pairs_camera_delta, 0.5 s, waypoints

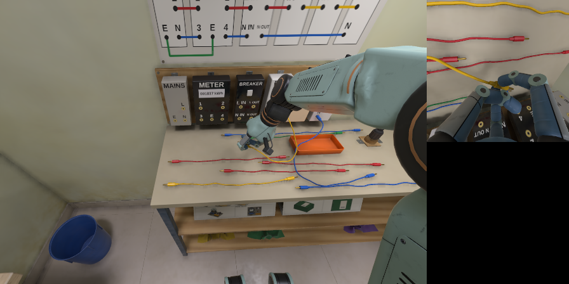R 120 17 624, -29 56 78, -83 -55 8, 18, tips 0 28 103, 11 2 132, -11 1 132. Base. Camera 535, 0 -70 -72

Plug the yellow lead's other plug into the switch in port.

position x=+146 y=-34 z=-11 rotation rx=-1.3 ry=+24.7 rz=+22.6 grip=-14 thumb thumb_x=+0 thumb_y=+0 thumb_z=+0 index index_x=-12 index_y=-1 index_z=-7 middle middle_x=+12 middle_y=-1 middle_z=-7
